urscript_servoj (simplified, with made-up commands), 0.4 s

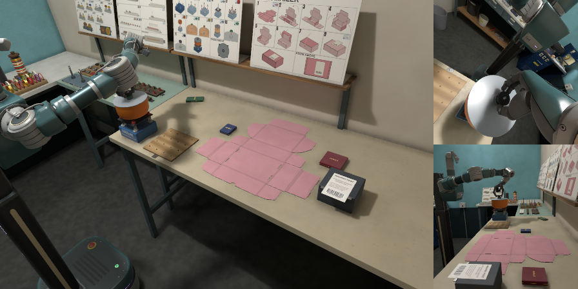R joints 105 19 -100 65 134 -115 -126, 520 -56 227, 0 1 -100, -100 4 0, 35, tips 15 22 125, 24 72 125, 6 72 125, -10 40 66, -21 39 60. Torso joints 655. Base. Camera -202 -1177 834, 60 53 -60, 60 -79 -9
servoj([1.8245, 0.3304, -1.7496, 1.1298, 2.3354, -1.9992, -2.2045])
rq_move(162)
set_thumb([0.015, 0.022, 0.125])
set_index([0.024, 0.072, 0.125])
set_middle([0.006, 0.072, 0.125])
set_ring([-0.010, 0.040, 0.066])
set_little([-0.021, 0.039, 0.060])
set_torso([0.655])
set_base([0.000, 0.000, 0.0000])

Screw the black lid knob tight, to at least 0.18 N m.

servoj([2.0191, 0.1772, -2.0800, 1.1814, 2.2941, -2.0123, -2.8914])
set_middle([0.006, 0.071, 0.125])
set_base([0.000, 0.000, -0.0002])
